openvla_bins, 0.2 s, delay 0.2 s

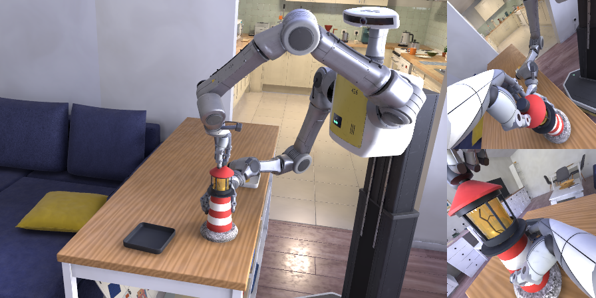R -13 208 1502, -1 75 -66, -100 -4 -2, 72, tips 11 5 134, 25 91 135, 7 95 135, -11 95 131. L -5 41 1434, -5 93 36, -23 34 -91, 40, tips 14 -22 134, 25 -79 135, 6 -79 135, -11 -80 131. Base. Camera 829, 4 -93 -36

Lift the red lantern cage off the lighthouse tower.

128 128 128 128 128 128 139 128 128 128 128 128 128 128 128 128 128 128 128 128 128 128 128 128 128 99 128 128 128 128 128 128 128 128 128 128 128 128 128 128 128
